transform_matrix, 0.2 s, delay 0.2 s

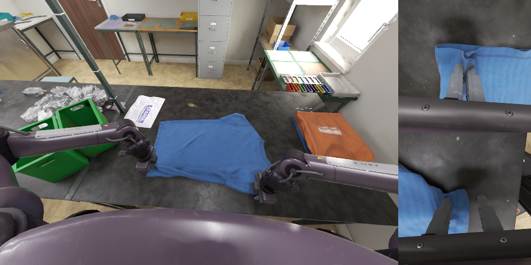R 281 -248 32, 0 1 -100, -100 0 0, 37. L 367 262 38, -1 0 -100, 100 0 -1, 4. Base. Head 4 54. Camera 128 5 689, 58 4 -81, 7 -100 0
right matrix: -0.004 -1.000 0.003 0.281 -1.000 0.004 0.006 -0.248 -0.006 -0.003 -1.000 0.032; gripper: 0.037
left matrix: 0.002 1.000 -0.006 0.367 1.000 -0.002 0.005 0.262 0.005 -0.006 -1.000 0.038; gripper: 0.004
base: 0.000 0.000 0.000
head: 0.070 0.941

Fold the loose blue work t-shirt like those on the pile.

right matrix: -0.005 -1.000 0.002 0.281 -1.000 0.005 0.005 -0.248 -0.005 -0.002 -1.000 0.065
left matrix: 0.002 1.000 -0.005 0.366 1.000 -0.002 0.005 0.262 0.005 -0.005 -1.000 0.038; gripper: 0.000
